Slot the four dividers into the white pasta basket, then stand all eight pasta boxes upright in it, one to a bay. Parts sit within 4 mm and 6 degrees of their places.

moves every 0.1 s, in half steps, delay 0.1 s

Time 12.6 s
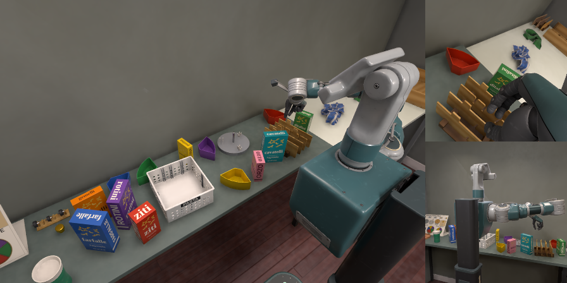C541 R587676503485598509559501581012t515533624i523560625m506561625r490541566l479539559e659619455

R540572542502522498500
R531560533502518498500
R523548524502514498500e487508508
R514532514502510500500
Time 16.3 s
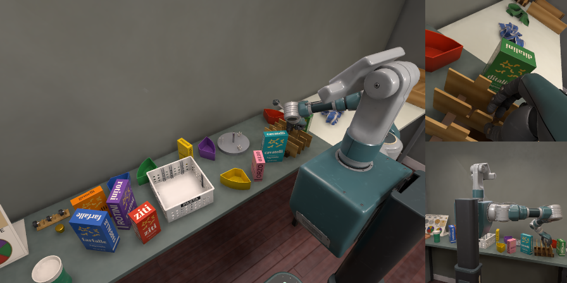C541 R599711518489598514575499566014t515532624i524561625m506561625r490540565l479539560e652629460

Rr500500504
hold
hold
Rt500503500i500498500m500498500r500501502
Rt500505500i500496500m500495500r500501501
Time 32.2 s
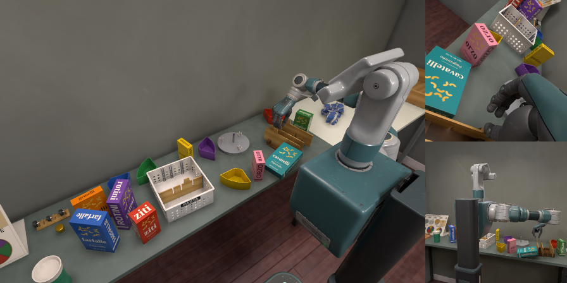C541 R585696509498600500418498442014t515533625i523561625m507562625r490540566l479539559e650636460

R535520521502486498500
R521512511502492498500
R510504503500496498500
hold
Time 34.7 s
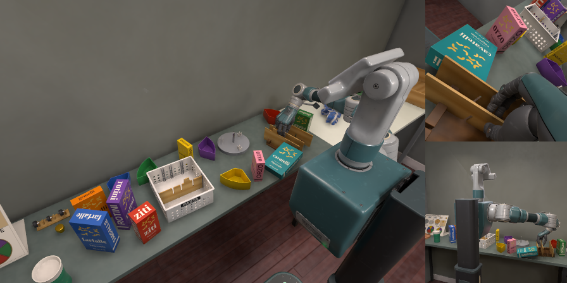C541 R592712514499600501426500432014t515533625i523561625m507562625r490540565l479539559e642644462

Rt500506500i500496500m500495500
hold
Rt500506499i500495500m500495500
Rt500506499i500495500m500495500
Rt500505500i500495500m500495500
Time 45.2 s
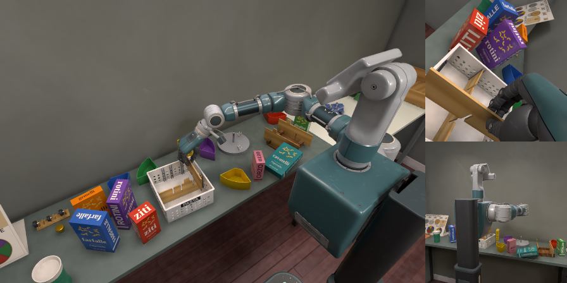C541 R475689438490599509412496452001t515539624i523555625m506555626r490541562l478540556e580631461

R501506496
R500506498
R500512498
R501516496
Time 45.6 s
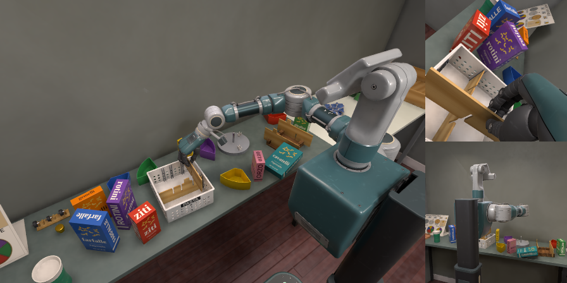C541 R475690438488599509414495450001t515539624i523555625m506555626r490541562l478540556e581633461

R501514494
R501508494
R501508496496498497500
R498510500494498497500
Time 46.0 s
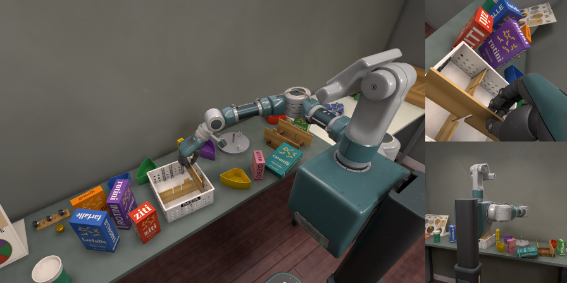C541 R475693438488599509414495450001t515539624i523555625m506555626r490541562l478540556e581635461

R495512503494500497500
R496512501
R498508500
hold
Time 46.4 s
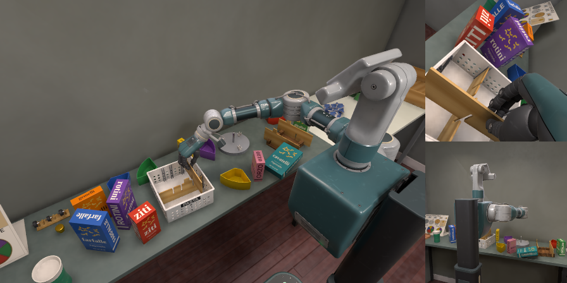C541 R475695439490599506414494450001t515539624i523555625m506555626r490541562l478540556e580637460

hold
hold
R501502496
R501504496
R501510496498500498500
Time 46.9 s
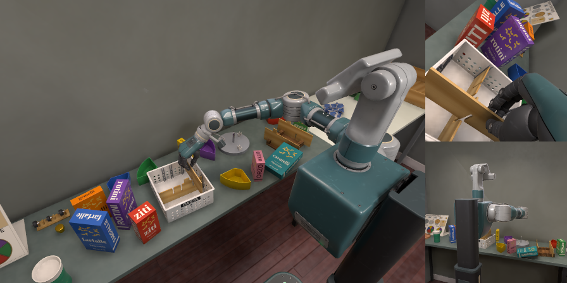C541 R475696439490599506414494450001t515539624i523555625m506555626r490541562l478540556e580638460

R500516498
R500524498
R500532498
R501540496e495520493
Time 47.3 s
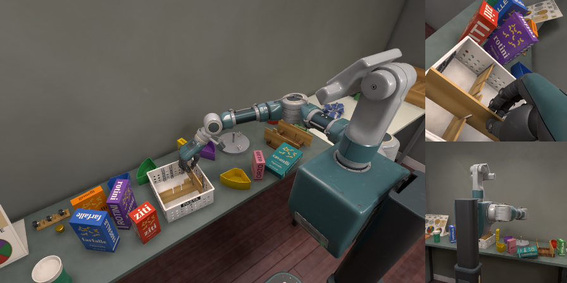C541 R475700439491599505414495450001t515539624i523555625m506555626r490541562l478540556e579640460

R501544496e493520493
R500542498
R500538498
R498528498
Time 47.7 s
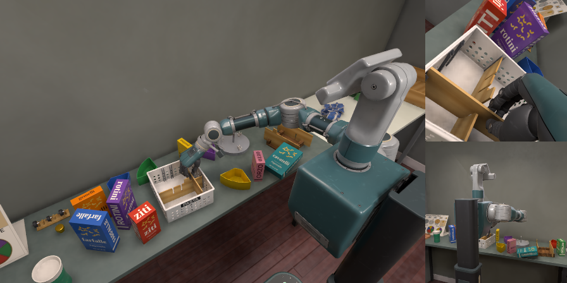C541 R475709439491599505414495450001t515539624i523555625m506555626r490541562l478540556e579644458

R499520496
R501512496
R500506498
R500504498
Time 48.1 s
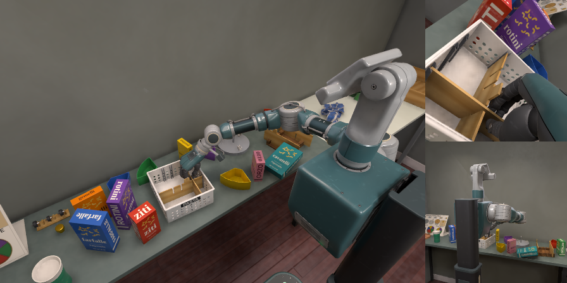C541 R475713439491599505414495450001t515539624i523555625m506555626r490541562l478540556e578648457

hold
Rt501503500m500498499
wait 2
Rt500501499i500499500m500499500
Rt500500499i500501500m500501500
Rt500499499i500502500m500502500
Rt500498500i500502500m500503500
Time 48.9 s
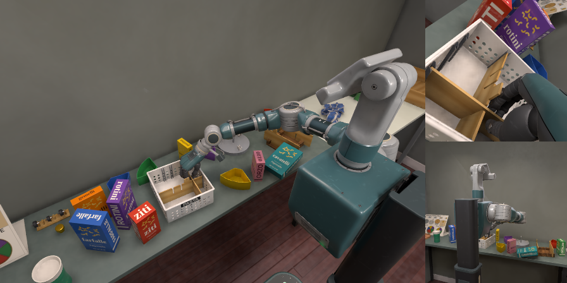C541 R475713439491599505414495450002t515538624i524555625m506555626r490541561l478540556e578648457

Rt500497500i500503500m500503500
Rt500497500i500503500m500503500
Rt500498500
hold
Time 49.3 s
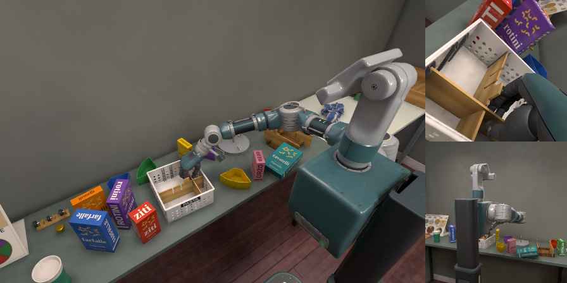C541 R475713439491599505414495450008t515535624i524558625m506559625r490541561l478540556e578648457

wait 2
R501496496
R501490496
R500478498i500501500m500501500
R500466498r500500502l500500501
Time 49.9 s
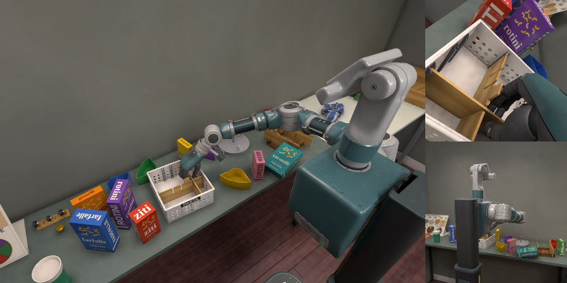C541 R475713439491599505414495450010t515534624i524559625m506560625r490541562l478540556e578647458

R500456498t500499500l501499502
R501456496r500500502l501499503e501472506
R501464496r500500502
R500474498
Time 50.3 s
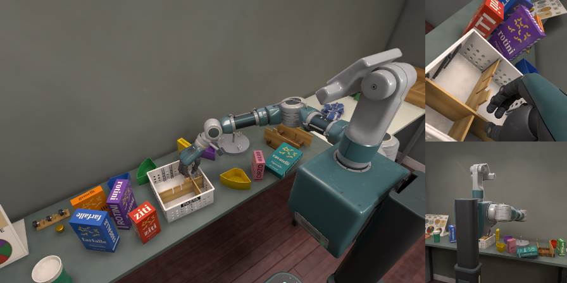C541 R475705439491599505414495450012t515534624i524560625m506560625r490541564l479539558e579643459

Rr500499501l500500501
R498496498r500499501
hold
hold
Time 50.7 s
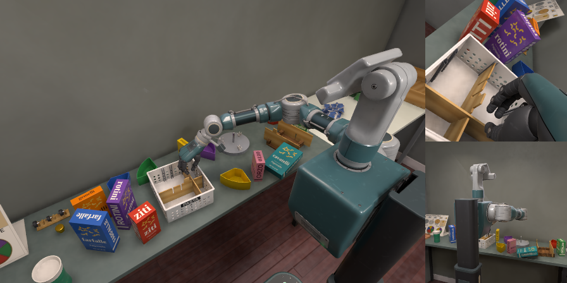C541 R475701439491599505414495450012t515533624i524560625m506560625r490540566l479539559e579641459

hold
hold
R506496499t500499501i500501500m500501500
R516492504
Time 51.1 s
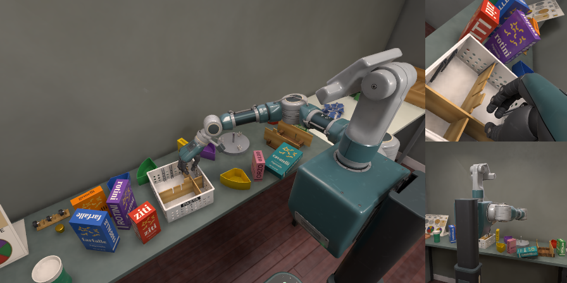C541 R475701439491599505414495450012t515533624i524560625m506560625r490540566l479539559e579641459

R530492517502498500500t500499500
R545492525502498502500
R561494535502496502500
R576494544502496502500e575498523
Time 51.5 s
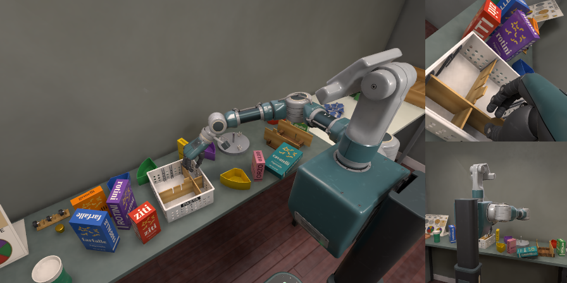C541 R481700442490599506414495449014t515532624i524561625m506561625r490540566l479539559e585640462

R586498549504496503500e586498521
R589498552504494501500e591500515
R591500552502494500500e585504511
R591500554502494500500e590504505
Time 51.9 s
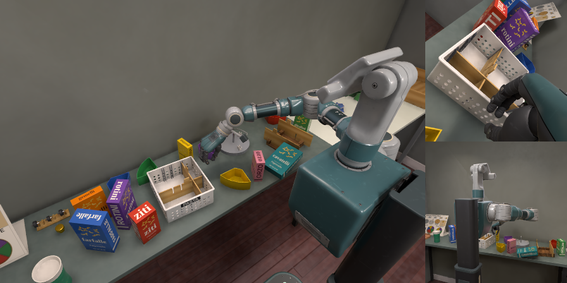C541 R501699455488599508416494445014t515532624i524561625m506561625r490540566l479539559e608640467

R591500554504494503500e587502501
R591500554504494503500
R591502552504496501500
R591500552504496501500
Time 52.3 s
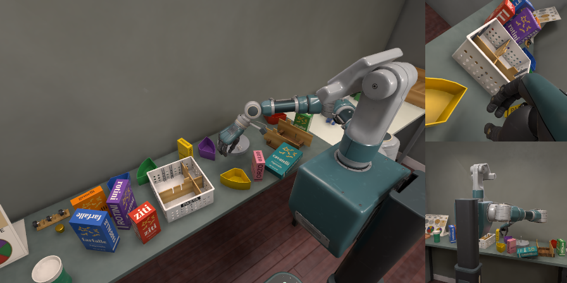C541 R518699465486599509419494442014t515532624i524561625m506561625r490540566l479539559e622640467

R591500552502494500500
R591500554502494500500e565498483
R591500554504496501500e561492483
R591498554504496501500e555494482
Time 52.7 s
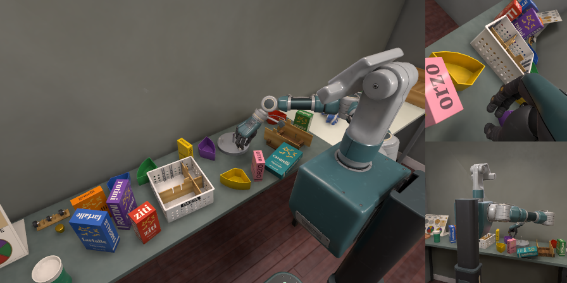C541 R538700478484598511421494439014t515532624i524561625m506561625r490540566l479539559e638641464

R591500552504494503500e551494481
R591500554504494503500
R591500554504494501500
R591500552504496501500
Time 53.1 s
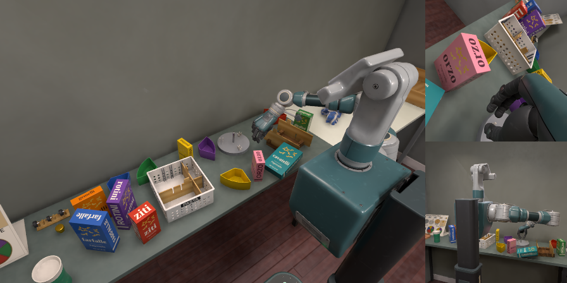C541 R560700491482597513424495436014t515532624i524561625m506561625r490540566l479539559e652639459

R587500551504496501500
R584500549504496501500
R571498541502496500500
R560500533502496500500e507494497
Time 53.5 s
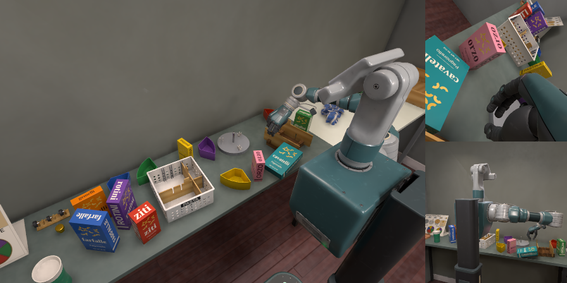C541 R576700502480597515426495433014t515532624i524561625m506561625r490540566l479539559e657639456

R539498522
R524498514
R510498503
hold
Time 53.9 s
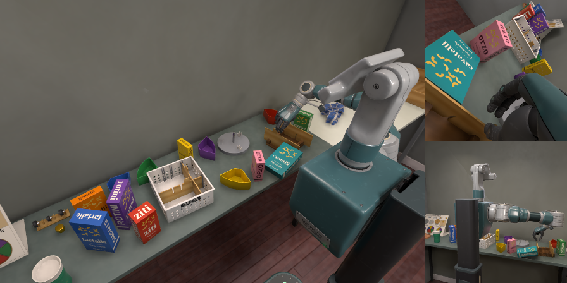C541 R586700508480597516427496432014t515532624i524561625m506561625r490540566l479539559e658638456

hold
R497504495502498498500
R497510493503498496500
R495518491503500496500
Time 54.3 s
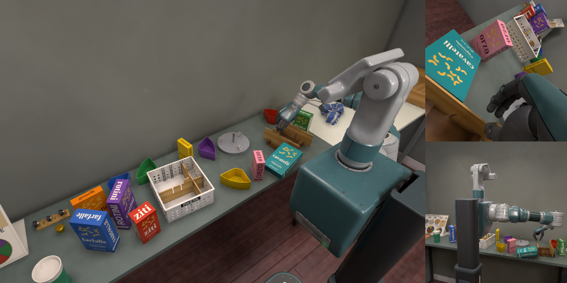C541 R586701508480597516427497431014t515532624i524561625m506561625r490540566l479539559e658638456

R493524491505500497500
R495532491
R497534493502500498500
R499532496
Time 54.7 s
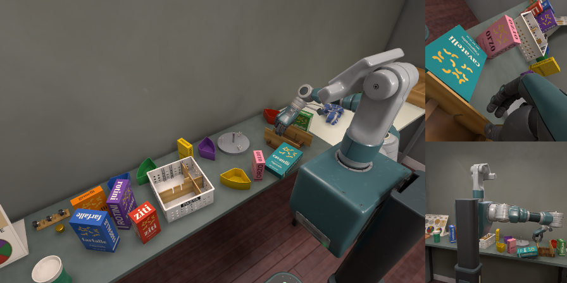C541 R585706507482597518427500431014t515532624i524561625m506561625r490540566l479539559e658639456

R499528496
R499518496
R501510496
R500504498
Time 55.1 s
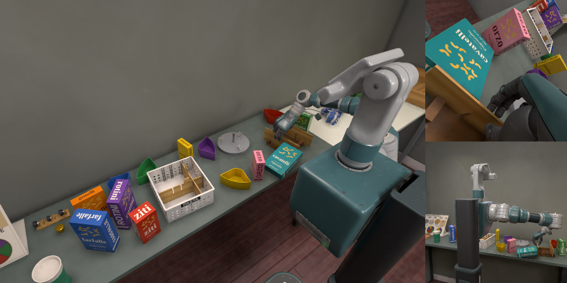C541 R585712506483597518427500431014t515532624i524561625m506561625r490540566l479539559e657642456

hold
hold
hold
Rt500505500i500495500m500495500
hold
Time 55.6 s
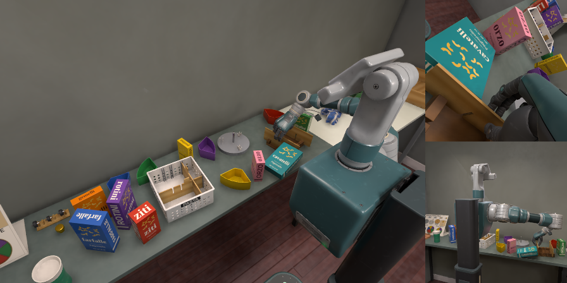C541 R585713507483597519427500432014t515532624i524561625m506561625r490540566l479539559e657642456

Ri500495500m500494500
Rt500504500i500495500m500494500
Rt500504500i500495500m500494500
Rt500501500m500498500
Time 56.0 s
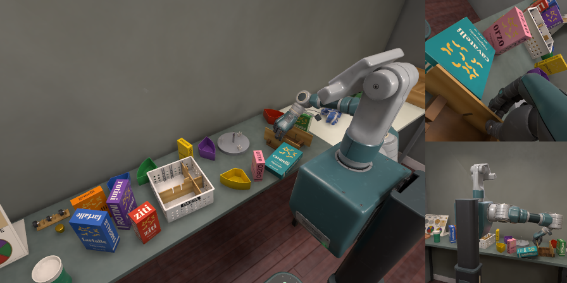C541 R585713507483597519427500432002t515537624i524554626m506554626r490540566l479539559e657642456

Rt501503499i499499499m500498499r500500499l500500499
Rm500499498r500501498l500500498
R498496498r500500497
R499492496r500500497l501501498
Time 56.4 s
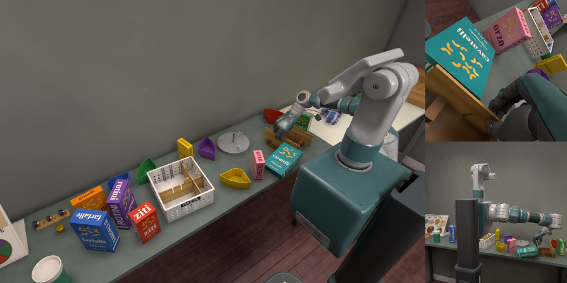C541 R585713507483597519427500432001t515537624i523554625m507554626r490541564l478539558e657642456

R499486496
R501478496
R500470498
R500466498
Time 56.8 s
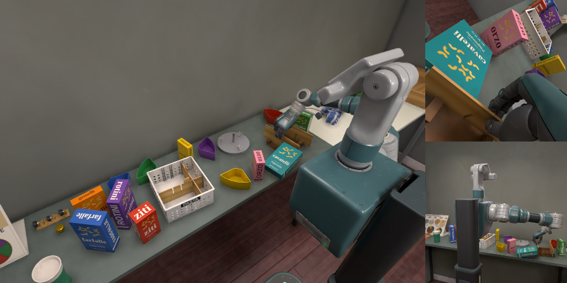C541 R585709506483597519427500432001t515538624i523554625m507554625r490540562l479540557e657641456

R501466496
R499468496
R498476498
R498484498
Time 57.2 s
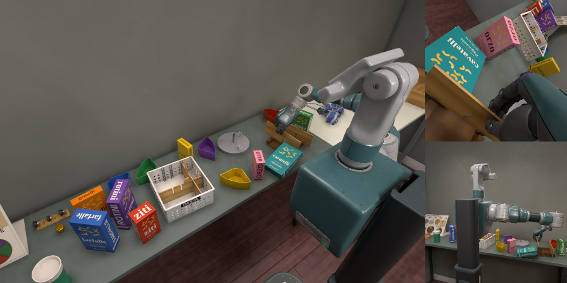C541 R585703506483597519427500431001t515538624i523554625m507554625r490540562l479540557e659639455

R500490498
Rt499503499i500499500r500501499l500500499
hold
R499498496
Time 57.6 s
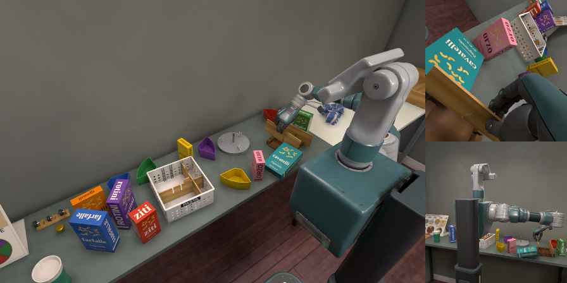C541 R585701507483597519427500432001t515538624i523555626m507554625r490541561l479540556e659638455

hold
R499492496
R500482498e497490504
R500466498
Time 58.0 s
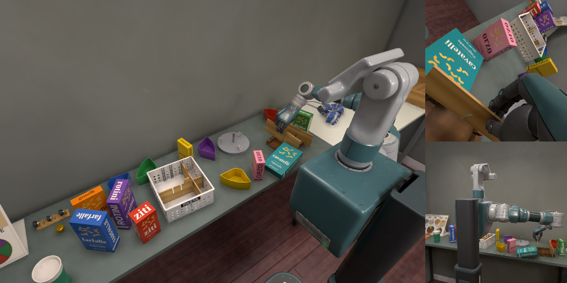C541 R585701506483597519427500431001t515538624i523554626m507554625r490541561l479540556e659638455

R500448498
R501428496
R499408496
R499396496
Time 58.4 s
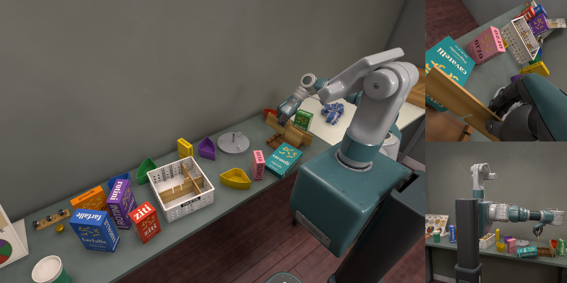C541 R585688506483597519427500431001t515538624i523554626m507554625r490541561l479540556e660635455

R498392498
R493396493e493474507
R482406487e491470509
R467424477
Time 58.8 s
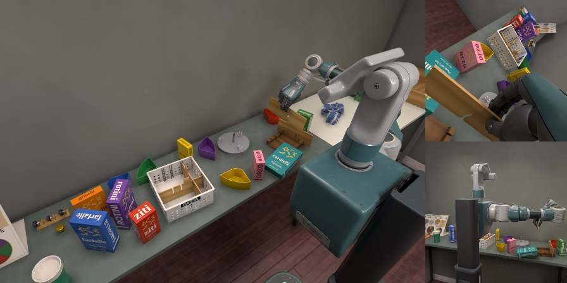C541 R584664505483597519427500431001t515538624i523554626m507554625r490541561l479540556e660628455

R450444468500502500500
R433466458498504500500
R419484448498506500500
R408496442
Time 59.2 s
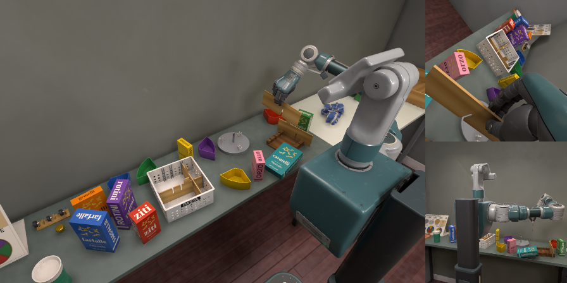C541 R573656499484597518426500433001t515538624i523554626m507554625r490541561l479540556e657626457

R406504440500504500500
R406508440500504500500
R406510440500504502500e459498520
R406514440500506502500e453496517
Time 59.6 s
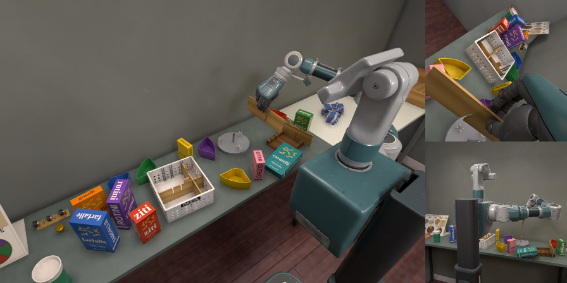C541 R553657486484597518424500435001t515538624i523554626m507554625r490541561l479540556e649627461

R406516440e444500520
R408516440498504500500e439502519
R408514442498504500500e433500518
R406516440500506502500t500504499i500498499e429500516
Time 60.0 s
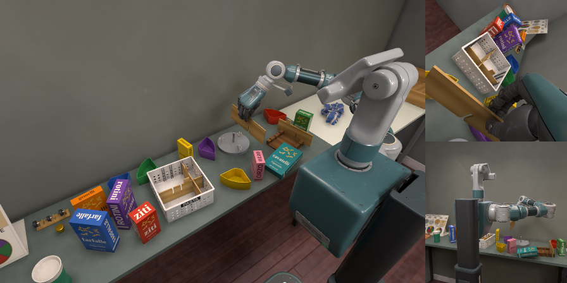C541 R533661474485597518421499438001t515538624i523554626m507554625r490541561l479540556e637626465

R406516440e425502513
R408516440500504502500e424498509
R408518440500506500500
R408516440500506500500
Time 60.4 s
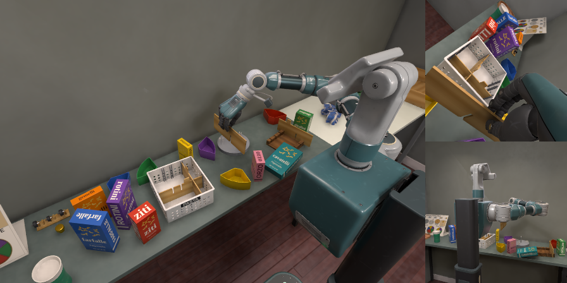C541 R513665462485597518419499441001t515538624i524554625m507554625r490541561l479540556e621625468

R406514440500504502500
R408516442500504502500e408500490
R408518440500504500500e407500486
R408516440500504500500e406498478
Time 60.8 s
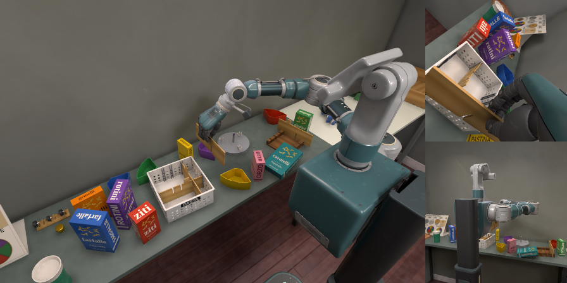C541 R493668450486597518417499444001t515538624i524554625m507554625r490541561l479540556e601625467

R406516440500504502500e407504474
R411520444500506502500e412508469
R421522450e420510468
R435532458500504500500e436514468
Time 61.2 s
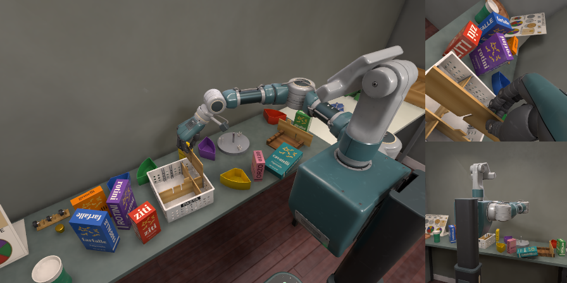C541 R473672438487598517416498447001t515538624i524554625m507554625r490541561l479540556e581625462

R452536467
R469540477
R486540488
R495532495
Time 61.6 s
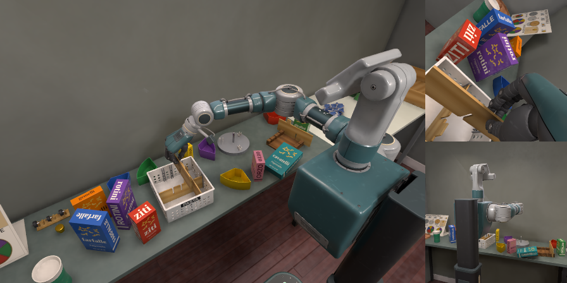C541 R464680432487598517415498448001t515538624i524554625m507554625r490541561l479540556e570629456

R500522498
R500512498
hold
hold
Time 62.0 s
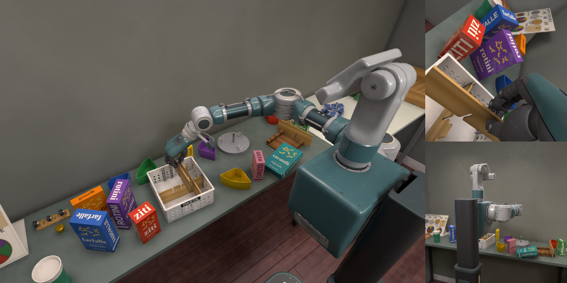C541 R464685432487598517415498448001t515538624i524554625m507554625r490541561l479540556e569632455

hold
R501502496
R501506496500502502500
R501512496500504502500
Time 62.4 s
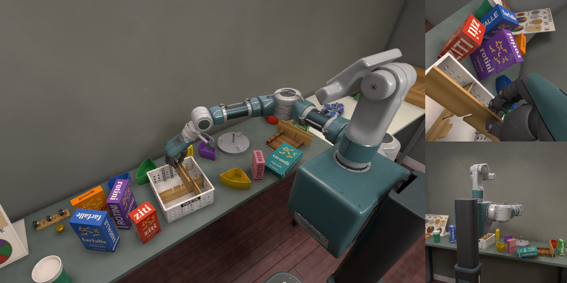C541 R464685431487598517415498448001t515538624i524554625m507554625r490541561l479540556e569632455

R500516498
R500514498500502502500
R501508496500502502500
hold
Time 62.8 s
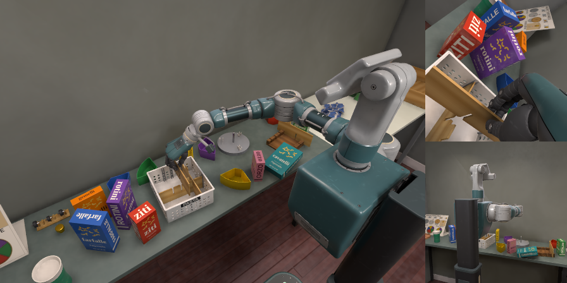C541 R464688431486597517414496450001t515538624i524554625m507554625r490541561l479540556e570634455

R500500498
hold
hold
R499506496
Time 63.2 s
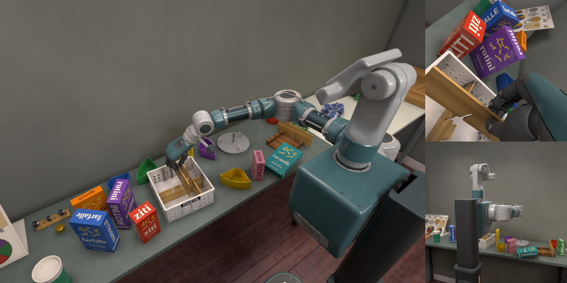C541 R464688431486597517413496450001t515538624i524554625m507554625r490541561l479540556e570634455

R499512496
R501516496
R501516496
R501512494500500498500
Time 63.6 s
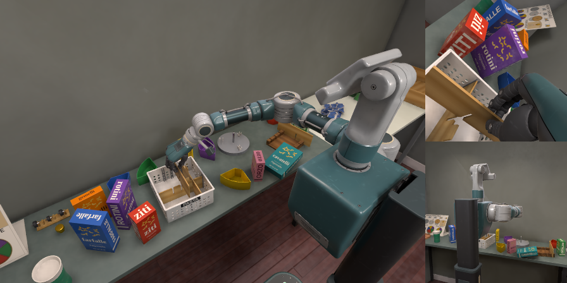C541 R463691431486597517414496450001t515538624i524554625m507554625r490541561l479540556e570636455

R501508494
R500508498496500497500
R500510502494500497500
R497512504494500497500e497506495
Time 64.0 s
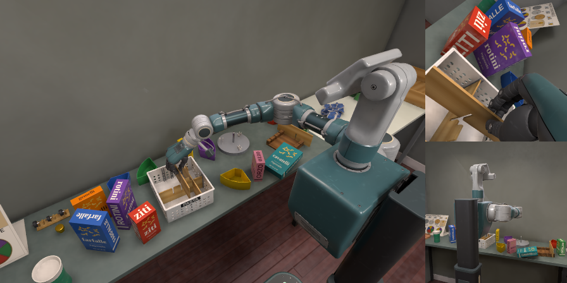C541 R463693431487598515413497450001t515538624i524554625m507554625r490541561l479540556e569637455

R498512502
R498508500498500500500
hold
hold
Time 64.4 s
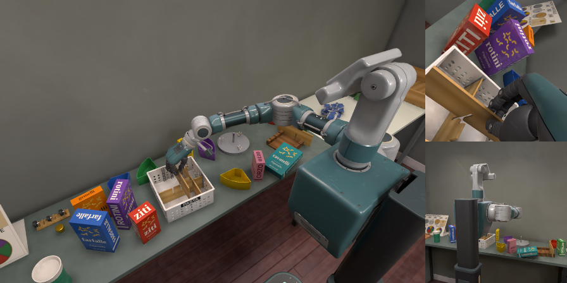C541 R463696432488598513413496450001t515538624i524554625m507554625r490541561l479540556e568638454

hold
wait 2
R502498498
hold
hold
